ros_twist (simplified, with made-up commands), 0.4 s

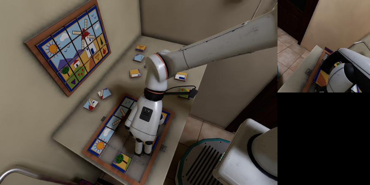R 425 267 873, -1 -1 -100, -28 96 0, 58, tips 21 27 177, 33 106 178, 9 107 178, -14 58 83, -32 59 75. Base. Camera 291 413 1437, 46 -39 -79, -72 -69 -8

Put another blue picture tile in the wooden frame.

twist: {linear: {x: 0.031, y: -0.003, z: 0.062}, angular: {x: 0.02, y: -0.03, z: -0.04}}
gripper: {position: 0.067}
thumb: {thumb_x: 0.000, thumb_y: -0.008, thumb_z: 0.000}
index: {index_x: 0.000, index_y: 0.009, index_z: 0.000}
middle: {middle_x: 0.000, middle_y: 0.007, middle_z: 0.000}
ring: {ring_x: 0.000, ring_y: 0.001, ring_z: 0.011}
little: {little_x: 0.001, little_y: -0.006, little_z: 0.014}
cmd_vel: {linear: {x: 0.000, y: 0.000}, angular: {z: 0.000}}
